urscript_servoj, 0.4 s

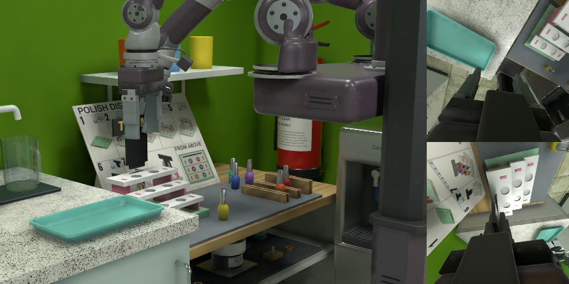R joints -27 61 8 64 26 41 97, 522 124 222, -1 32 -95, -100 -3 0, 10. L joints 36 0 45 113 1 21 -20, 279 349 277, 0 0 -100, 30 -96 0, 73. Torso joints 852. Base. Camera -646 1193 493, 65 -74 -19, -75 -66 0
servoj([-0.4794, 1.0661, 0.1400, 1.1213, 0.4544, 0.7192, 1.6857]) # right
rq_move(229) # right
servoj([0.6348, -0.0004, 0.7937, 1.9730, 0.0097, 0.3752, -0.3429]) # left
rq_move(57) # left
set_torso([0.852])
set_base([0.000, 0.000, 0.0000])

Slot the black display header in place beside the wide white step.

servoj([-0.4799, 1.0812, 0.1421, 1.1092, 0.4619, 0.7089, 1.6811]) # right
rq_move(255) # right
servoj([0.6354, 0.0008, 0.7935, 1.9720, 0.0107, 0.3761, -0.3445]) # left
